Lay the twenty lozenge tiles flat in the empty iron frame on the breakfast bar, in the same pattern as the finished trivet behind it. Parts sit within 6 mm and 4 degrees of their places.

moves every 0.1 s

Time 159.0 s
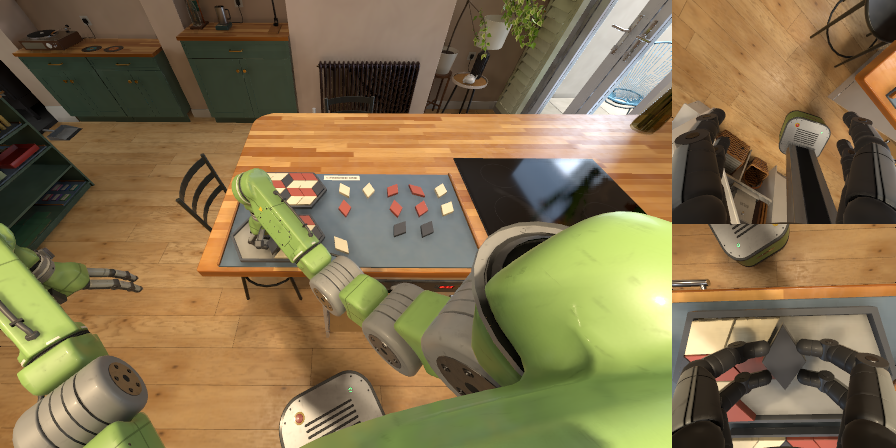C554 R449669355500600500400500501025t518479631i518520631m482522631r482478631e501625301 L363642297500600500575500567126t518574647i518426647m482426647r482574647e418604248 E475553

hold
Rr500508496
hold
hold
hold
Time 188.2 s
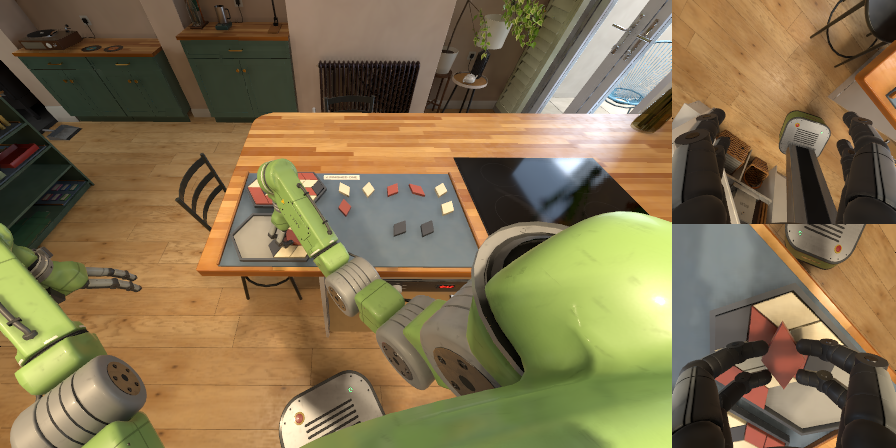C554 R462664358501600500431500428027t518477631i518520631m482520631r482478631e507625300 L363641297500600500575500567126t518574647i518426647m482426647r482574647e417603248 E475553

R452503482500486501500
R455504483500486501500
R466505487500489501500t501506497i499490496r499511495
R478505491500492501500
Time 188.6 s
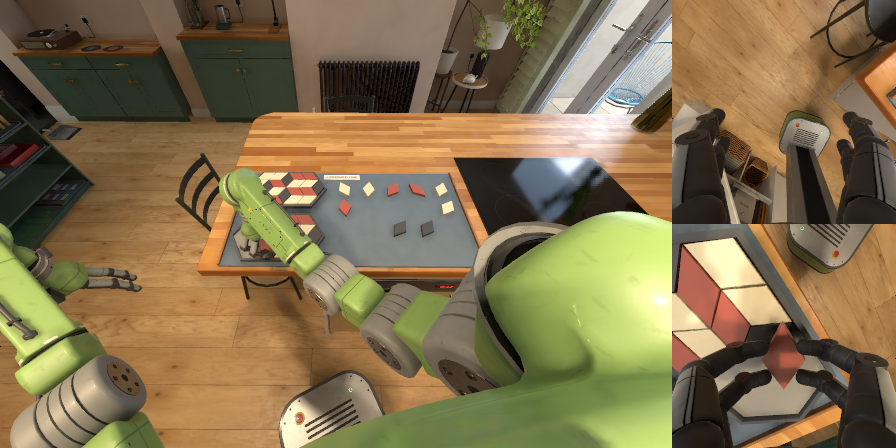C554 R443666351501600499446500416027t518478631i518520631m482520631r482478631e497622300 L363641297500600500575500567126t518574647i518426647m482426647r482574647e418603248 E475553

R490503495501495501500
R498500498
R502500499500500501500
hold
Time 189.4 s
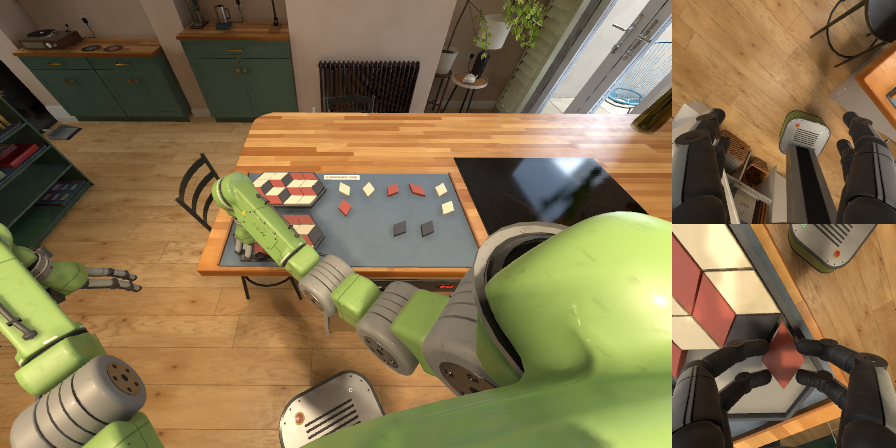C554 R439668350500600500450500414026t519478631i518520631m482520631r482478631e496622299 L363641297500600500575500567126t518574647i518426647m482426647r482574647e418603248 E475553

hold
R504499500
hold
hold
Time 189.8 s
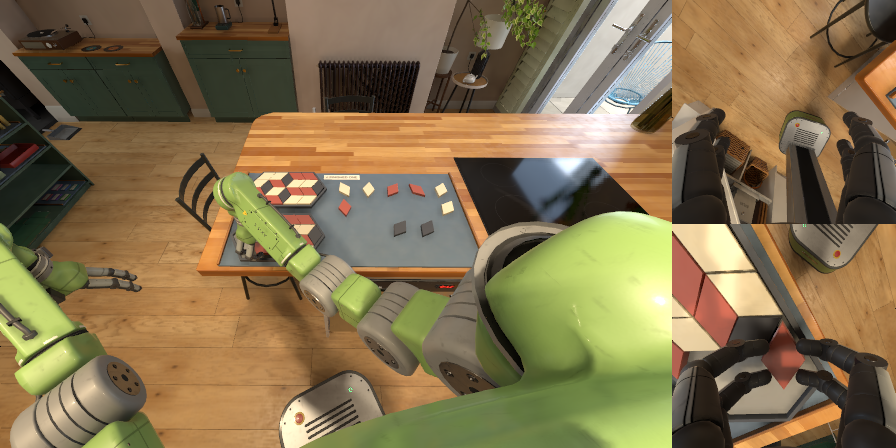C554 R440668350500600500450500414026t519478631i518520631m482520631r482478631e496622299 L363641297500600500575500567126t518574647i518426647m482426647r482574647e417603248 E475553

hold
R500502499
R499505499501499500500
R500506499
R502506498500500500500
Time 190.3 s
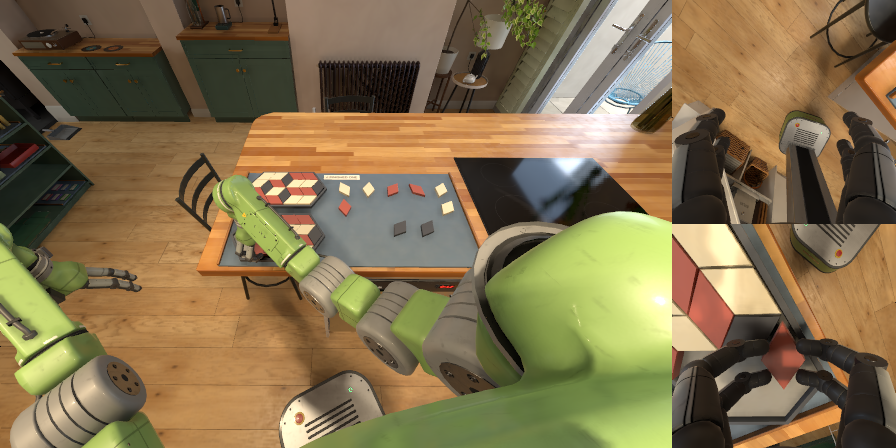C554 R439670350500600501450501413026t519478631i518520631m482520631r482478631e496623299 L363641297500600500575500567126t518574647i518426647m482426647r482574647e418603248 E475553

R504504498
R505503498
hold
hold
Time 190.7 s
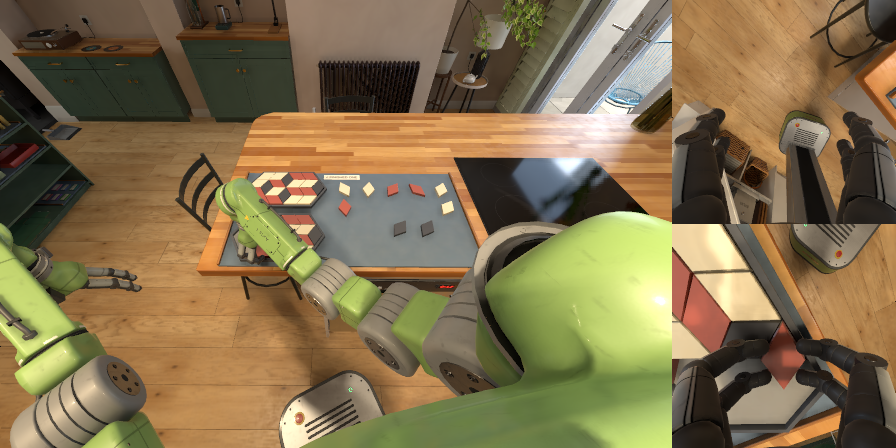C554 R440672349500600500450500413026t519478631i518520631m482520631r482478631e497624298 L363641297500600500575500567126t518574647i518426647m482426647r482574647e418603248 E475553

hold
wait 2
Rt500503499i500495498m500496499r500506498
R501498499t500501500i500499500m500499500r500501500
R501497499t500499500i500501500m500501500r500499500
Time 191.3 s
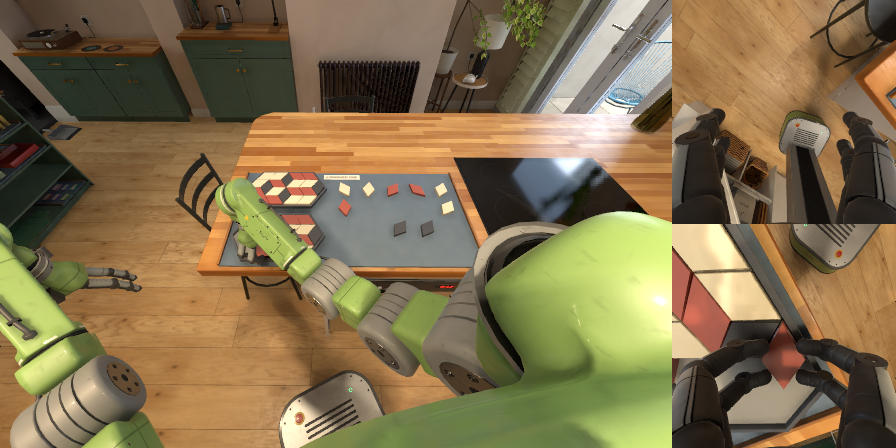C554 R440671349500600500450500413026t519478631i518520632m482520631r482478632e497624298 L363641297500600500575500567126t518574647i518426647m482426647r482574647e418603248 E475553

R502496499t500498500i500502500m500502500r500498500
R502491500t500497500i500503500m500503500r500497500
R503486500500499500500t500493500i500508500m500508500r500493500
R513486502500495500500t500492501i500510499m500509500r500492499
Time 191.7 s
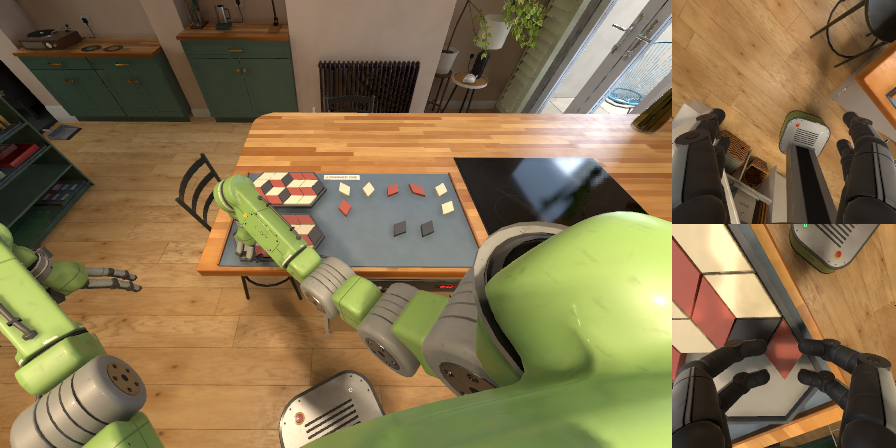C554 R440668350500600501451501413032t519475631i518523632m482523631r482475632e497623299 L363641297500600500575500567126t518574647i518426647m482426647r482574647e418603248 E475553

R526490505500490500500t499494501i500508499
R540493508500485500500t499497500
R551494510500483500500
R555496511499482500500
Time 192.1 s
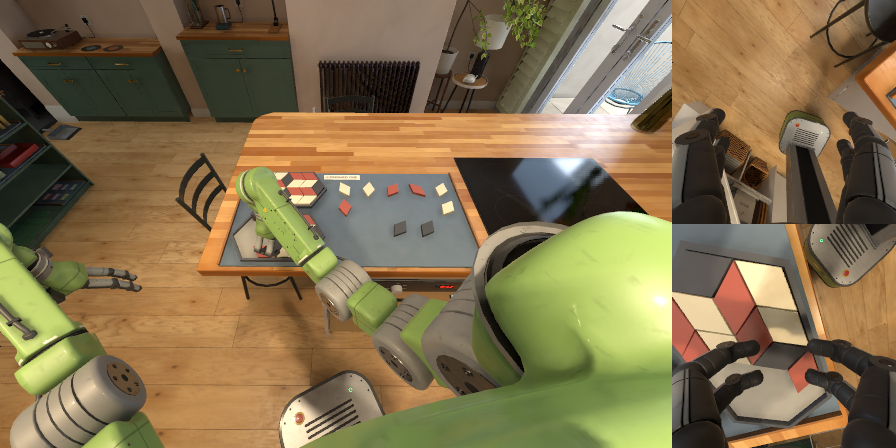C554 R456664353499600501469501405046t518469631i518531631m482530631r482469631e506625298 L363641297500600500575500567126t518574647i518426647m482426647r482574647e418603248 E475553

R554498511499481499500
R554499512500481499500
R554500512500482499500
R554500511500482499500
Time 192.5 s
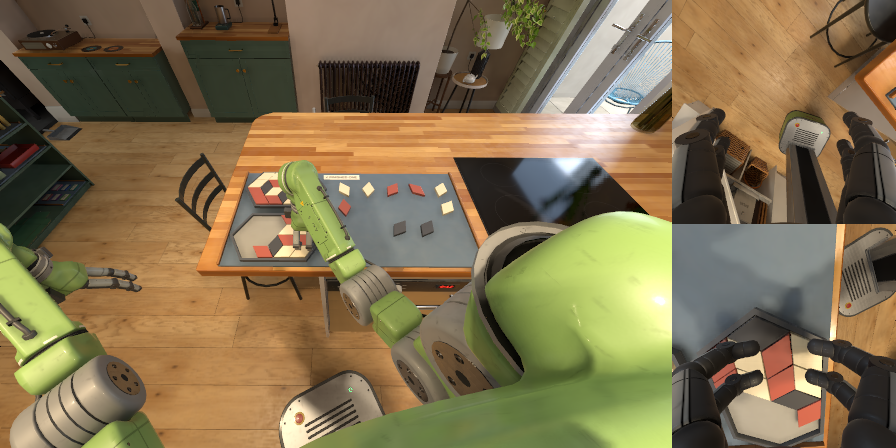C554 R479664358499600500496500400047t518469631i518531631m482531631r482469631e518626296 L363641297500600500575500567126t518574647i518426647m482426647r482574647e417603248 E475553

R554500511500481499500
R554500511500481499500
R554500511500481499500
R554500511500482500500
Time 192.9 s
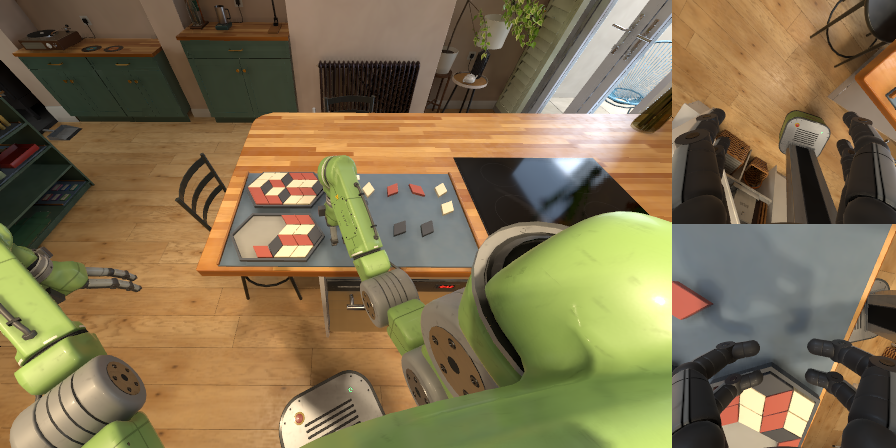C554 R502664363500600500525500403047t518469631i518531631m482531631r482469631e527624294 L363641297500600500575500567126t518574647i518426647m482426647r482574647e417603248 E475553

R554500511500482500500
R553499512501481499500
R553500511501481499500
R553501511500482499500
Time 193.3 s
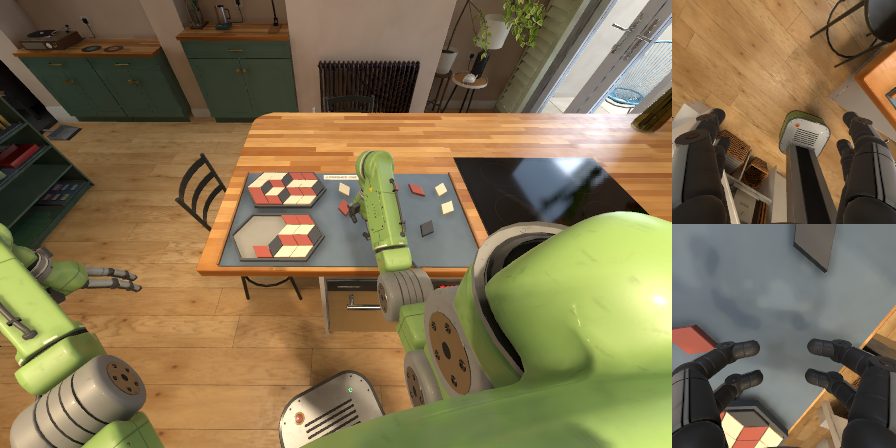C554 R525664369499600500550501414047t518469631i518531631m482531631r482469631e535622295 L363641297500600500575500567126t518574647i518426647m482426647r482574647e417603248 E475553

R554504511500482499500
R554507512501481499500e516491509 Le499501501
R551511511501482499500
R538512508500485500500
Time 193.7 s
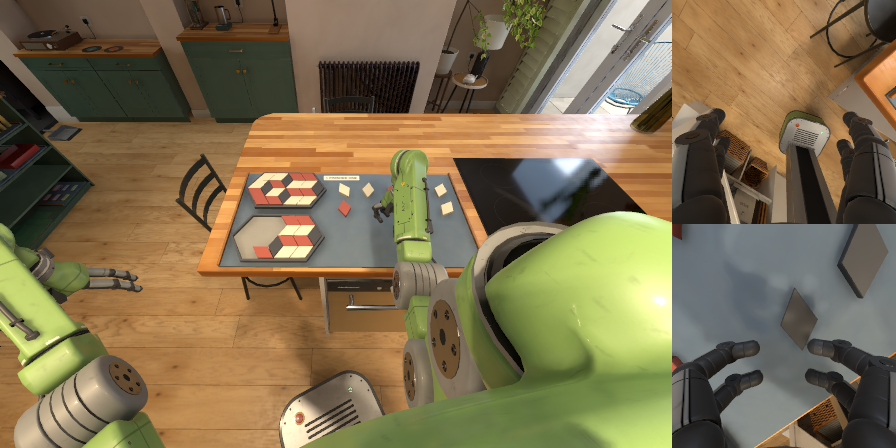C554 R548669374500600500572500431047t518469631i518531631m482531631r482469631e542620298 L363642297500600500575500567126t518574647i518426647m482426647r482574647e417604248 E475553

R525512504500489500500
R512507502501494499500
R504503500
hold
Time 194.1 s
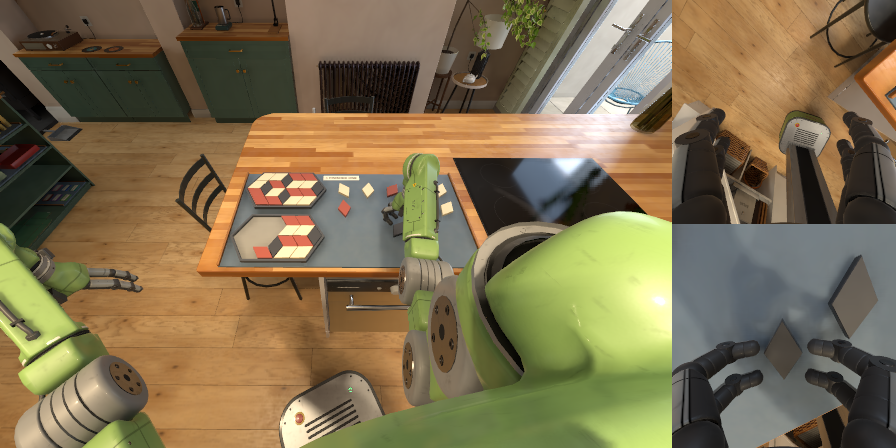C554 R555672376500600500579500439047t518469631i518531631m482531631r482469631e544620300 L363642297500600500575500567126t518574647i518426647m482426647r482574647e417604248 E475553

hold
hold
hold
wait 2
R499500498
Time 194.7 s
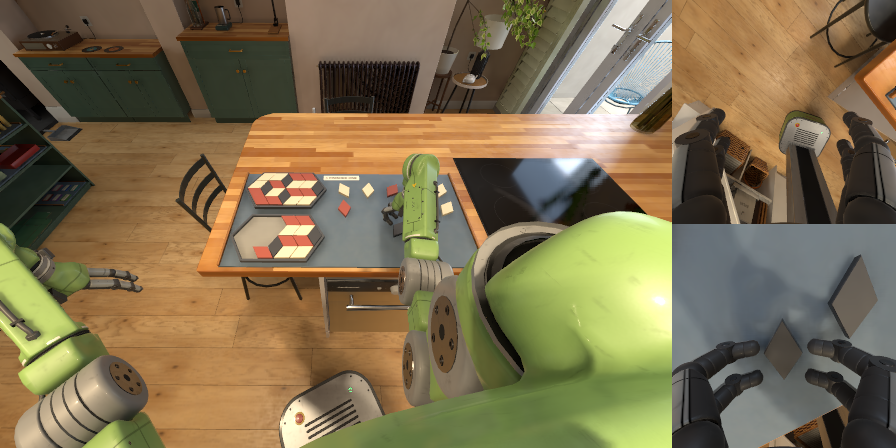C554 R555672376500600500579500439047t518469631i518531631m482531631r482469631e544620300 L363642297500600500575500567126t518574647i518426647m482426647r482574647e417604248 E475553

hold
hold
hold
R500507500500499500500t500503500i500495500m500494500r500505500
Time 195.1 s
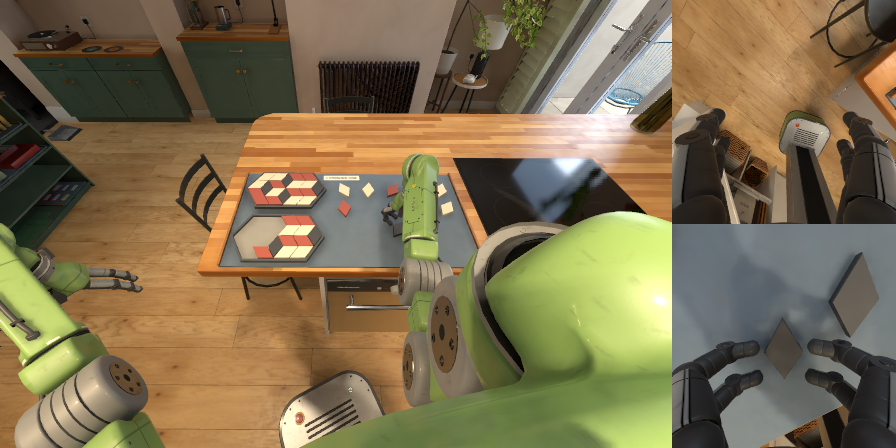C554 R555673376500600500579500439046t518469631i518531631m482531631r482469631e544621300 L363642297500600500575500567126t518574647i518426647m482426647r482574647e417604248 E475553

R499514500
R499511499t500503500i500495500r500505500
Rt500506500i500495500m500494500r500505500
Rt500505500i500495500m500494500r500505500
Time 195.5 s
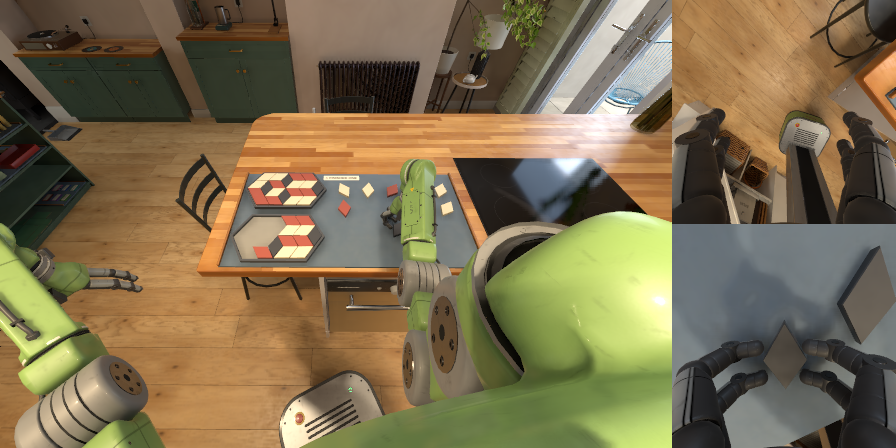C554 R554677376500600500579500439035t518474631i518525631m482523631r482475631e544622299 L363642297500600500575500567126t518574647i518426647m482426647r482574647e417604248 E475553

Ri500495500m500494500r500505500
Rt500502500i500495500m500494500r500505500
R501500499t500503500i500495500m500494500r500505500
Rt500499500i500495500m500499500r500502500
Rt500501498i500497498m500496497r500503498
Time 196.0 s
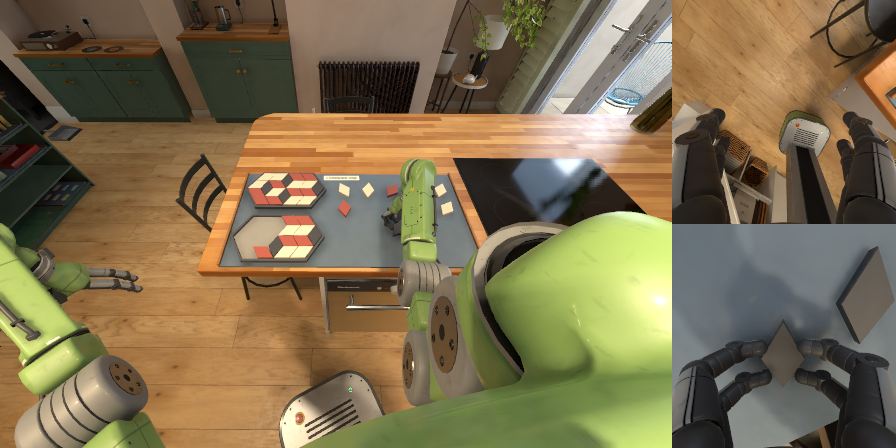C554 R554676376500600500579500439028t518476631i518521632m482519632r482478631e544622300 L363642297500600500575500567126t518574647i518426647m482426647r482574647e417604248 E475553

Rt500503497i500494496m500493495r500507496
R500500499t500505497i500491495m500490495r500510495
R500497499
R500494499
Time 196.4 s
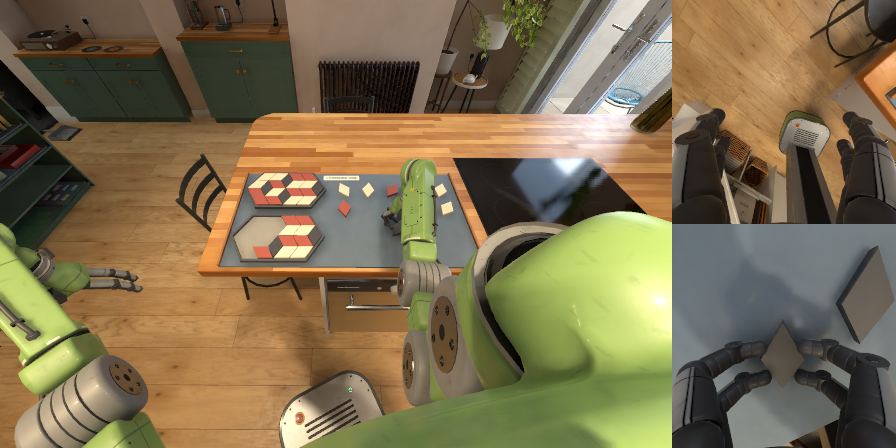C554 R554676375500600500579500439028t518476630i518521631m482519631r482478631e544622299 L363642297500600500575500567126t518574647i518426647m482426647r482574647e417604248 E475553

R500490499
R498485499
R488482499500497500500
R476481499500495500500
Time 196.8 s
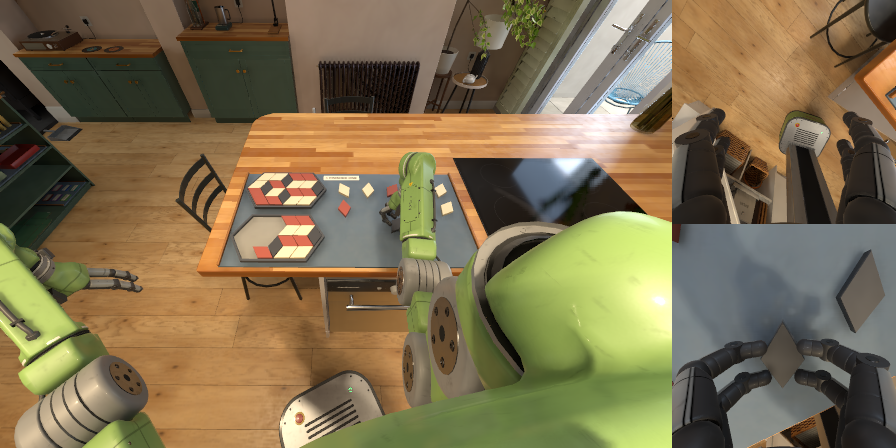C554 R550670375500600500581500442028t518476630i518521631m482519631r482478631e543620300 L363642297500600500575500567126t518574647i518426647m482426647r482574647e417604248 E475553

R462484499500493500500
R451488500500491500500
R446492500500491500500
R446495499500491501500
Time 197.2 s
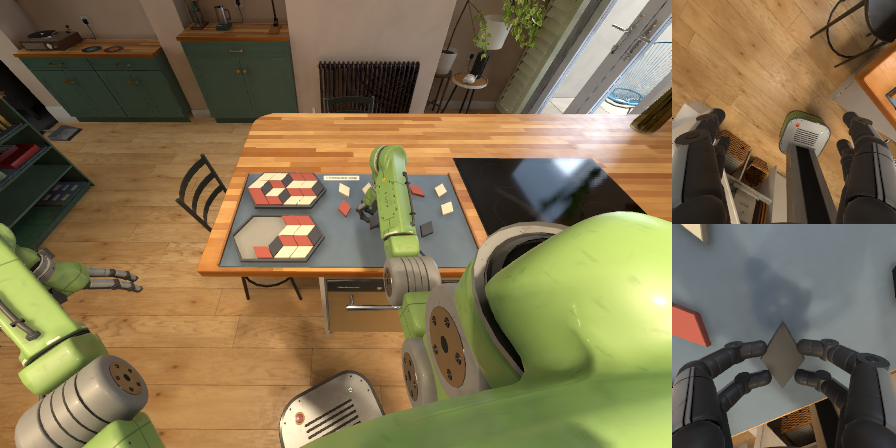C554 R530665376501600500588500452028t518476630i518521631m482519631r482478631e537618300 L363642297500600500575500567126t518574647i518426647m482426647r482574647e417604248 E475553

R447497499500491501500
R447498500500491501500
R447499500500491501500
R447499499500490501500
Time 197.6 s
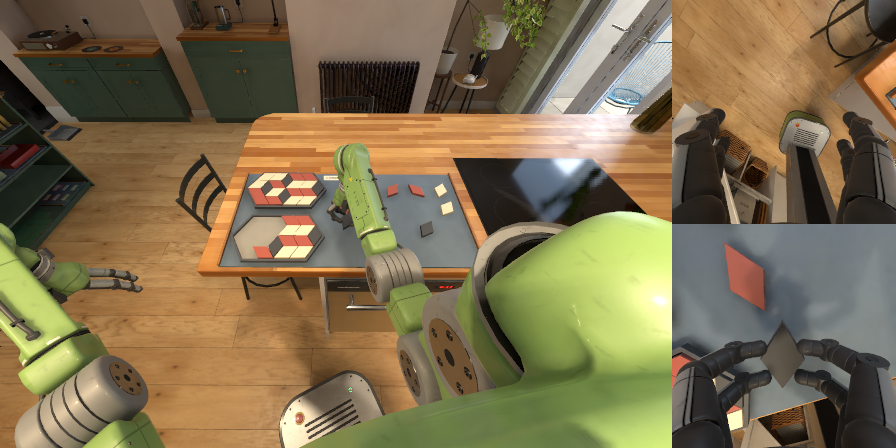C554 R506665376500600500594500465028t518476630i518521631m482519631r482478631e528617302 L363642297500600500575500567126t518574647i518426647m482426647r482574647e417604248 E475553

R447499499500490500500
R447499500500491500500
R447499500501491501500
R447499500501491501500
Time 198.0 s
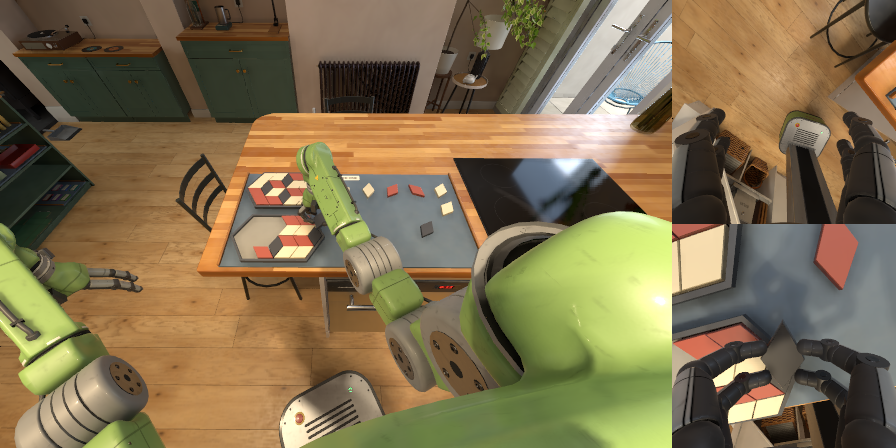C554 R483665376501600500598499479028t518476630i518521631m482519631r482478631e518614307 L363642297500600500575500567126t518574647i518426647m482426647r482574647e417604248 E475553

R447500499500491501500
R448500499500491501500
R448502500501491501500
R450504500501491501500
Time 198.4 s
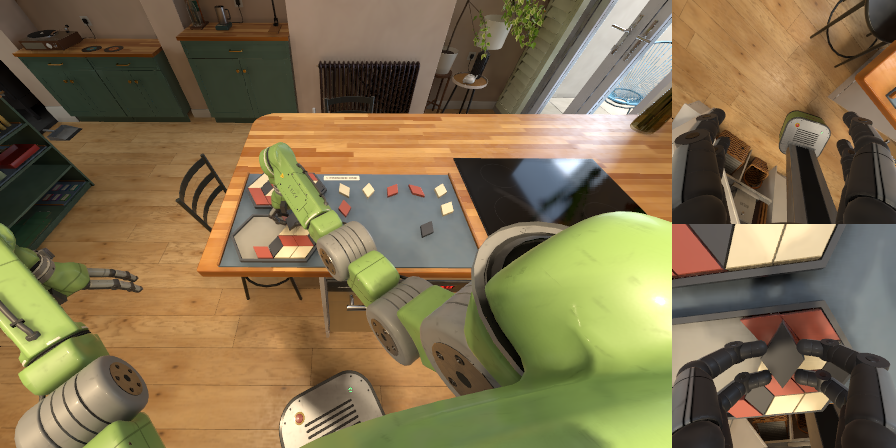C554 R459666376501600500600499493028t518476630i518521631m482519631r482478631e505609312 L363642297500600500575500567126t518574647i518426647m482426647r482574647e417604248 E475553

R462505500501493501500
R476505500501495502500
R489503500501497502500
R498501499
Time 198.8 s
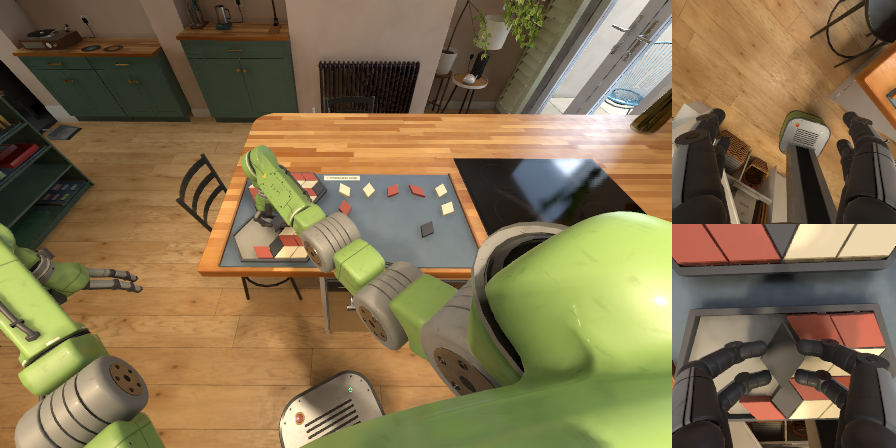C554 R449669376500600500600500499028t518476630i518521631m482519631r482478631e497605315 L363642297500600500575500567126t518574647i518426647m482426647r482574647e418604248 E475553

R502500500
hold
hold
hold
hold
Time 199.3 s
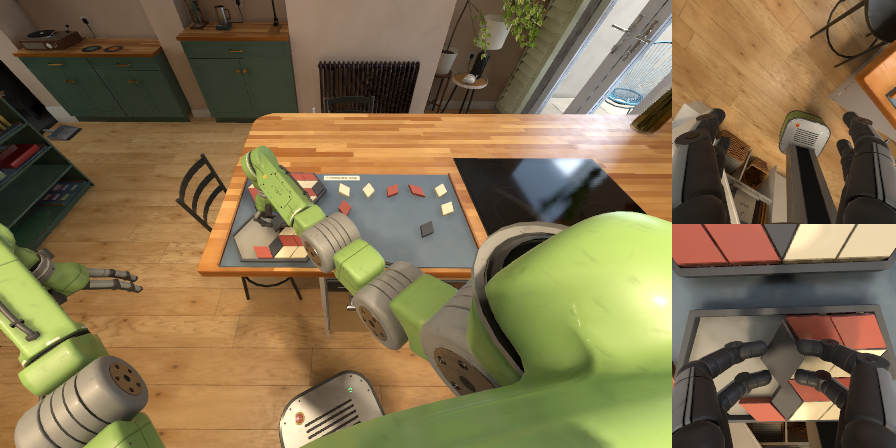C554 R449669376500600500600500499028t518476630i518521631m482519631r482478631e497605315 L363642297500600500575500567126t518574647i518426647m482426647r482574647e417604248 E475553

hold
R503498499
hold
hold
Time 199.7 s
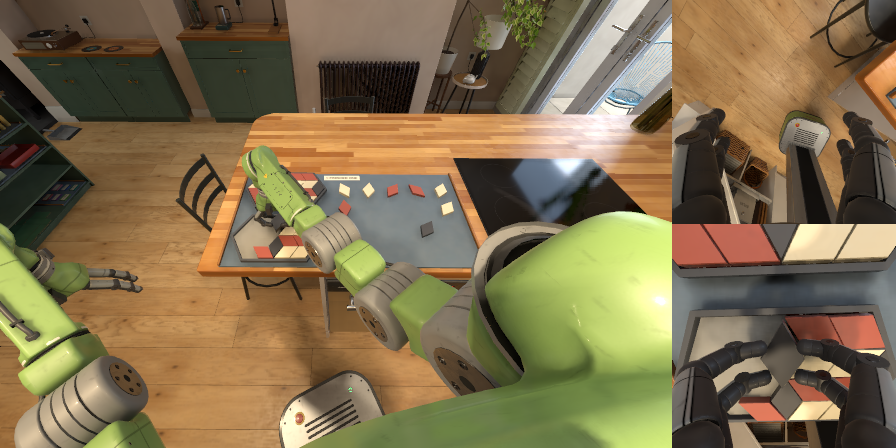C554 R450669376500600500600500499028t518476630i518521631m482519631r482478631e497605315 L363642297500600500575500567126t518574647i518426647m482426647r482574647e417604248 E475553

hold
R502501497499498499500
R503502495499497499500
R502503496
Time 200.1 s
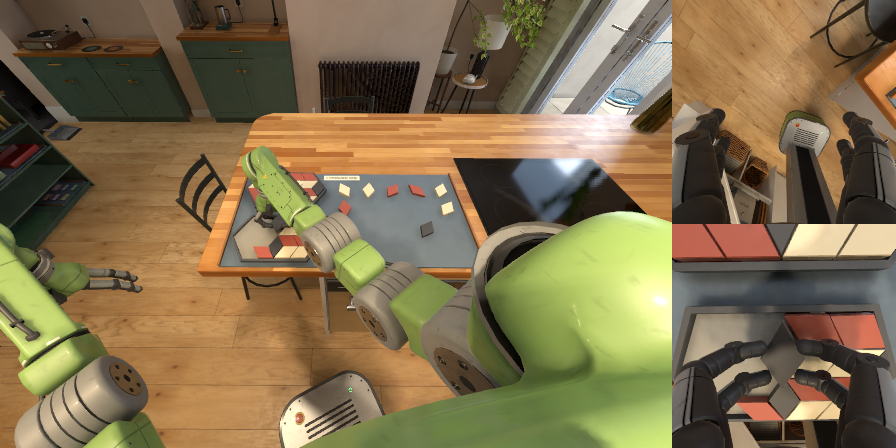C554 R450669375501600499600499502028t518476630i518521631m482519631r482478631e497605314 L363642297500600500575500567126t518574647i518426647m482426647r482574647e418604248 E475553

R502504498
R502506499
R503506499
R503503500
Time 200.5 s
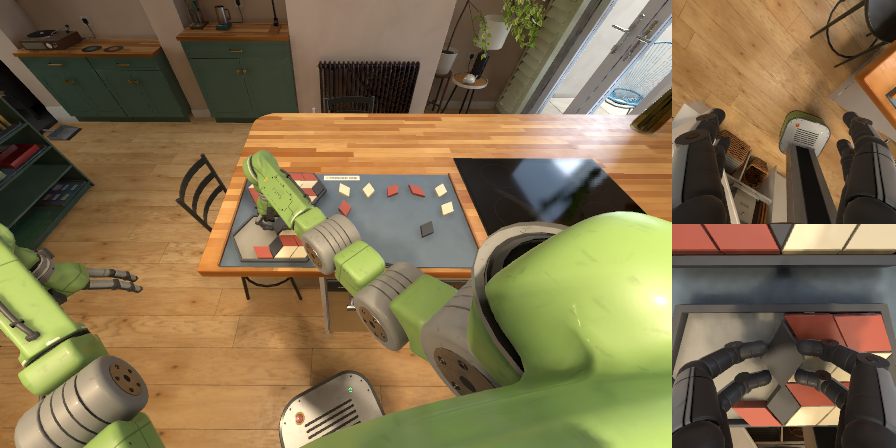C554 R450672375501600499600499502028t518476630i518521631m482519631r482478631e497606314 L363642297500600500575500567126t518574647i518426647m482426647r482574647e417604248 E475553

R503501500
R503500499
hold
hold
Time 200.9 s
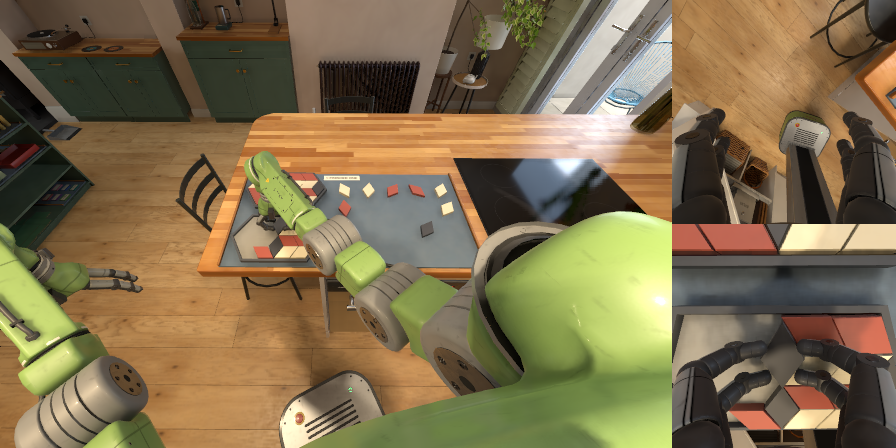C554 R451673375501600499600499502028t518476630i518521631m482519631r482478631e498607314 L363642297500600500575500567126t518574647i518426647m482426647r482574647e418604248 E475553

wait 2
Rt500502499i500496498m500495498r500505498
R501498499t500499500i500499500m500499500r500501500
R501497499i500501500m500501500r500499500
R502496499t500498500i500502500m500502500r500498500
R502491499t500497500i500503500m500503500r500497500
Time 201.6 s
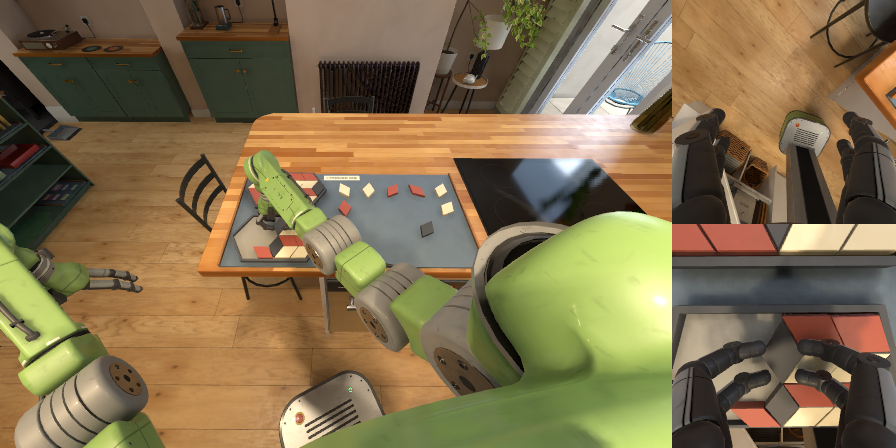C554 R451672375501600499600499502031t518475630i518522631m482520631r482477631e498607314 L363642297500600500575500567126t518574647i518426647m482426647r482574647e417604248 E475553

R503486500t500493501i500508500m500511500r500492500
R511486503500499500500i500509500m500511500r500492500
R522489507
R534492512500499500500t500499500
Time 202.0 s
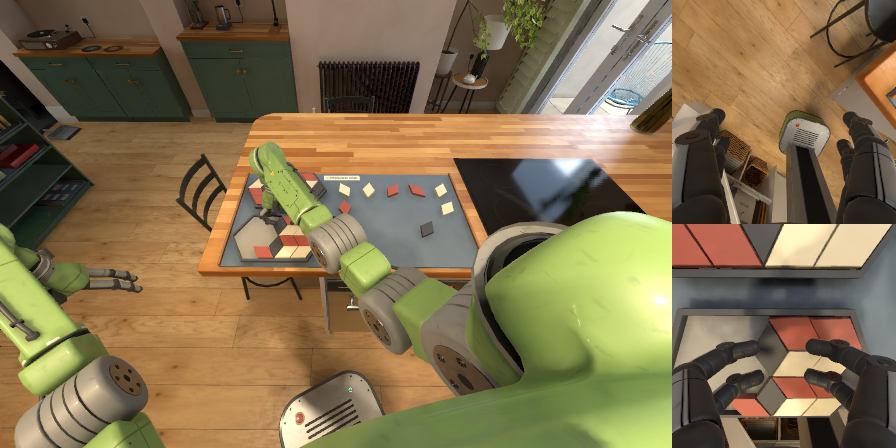C554 R457666378501600500600499503046t518468631i518530631m482530631r482469631e500606315 L363642297500600500575500567126t518574647i518426647m482426647r482574647e418604248 E475553

R543494516500499500500m500502499
R546496517500498500500
R546497517500498500500
R546499517
